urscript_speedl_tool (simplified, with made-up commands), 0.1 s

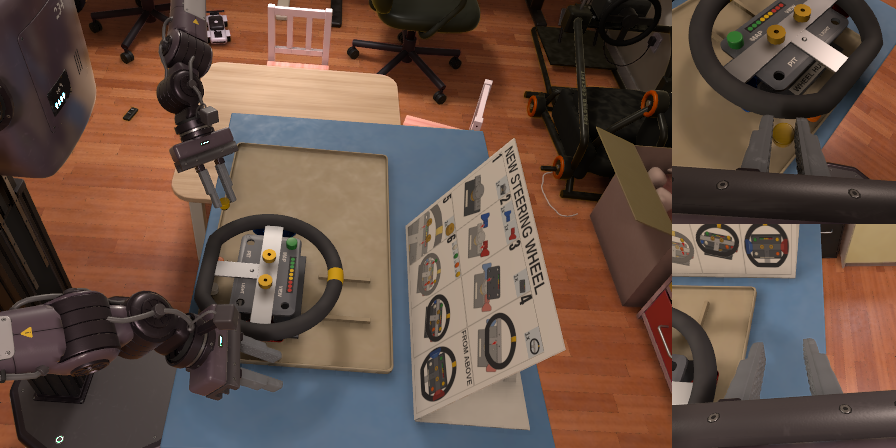R -32 765 385, 75 65 8, 10 0 -100, 34. L -147 804 748, 40 69 -60, -83 0 -56, 19. Base. Camera 919, 6 75 66, 100 -8 0

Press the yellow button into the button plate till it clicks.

right: speedl(in_tool([0.001, 0.003, 0.006, 0.00, 0.00, 0.00]), a=5)
right: rq_move(175)
left: speedl(in_tool([0.169, 0.009, 0.095, 0.45, -0.06, -0.37]), a=5)
left: rq_move(255)
set_base([0.000, 0.000, 0.00])
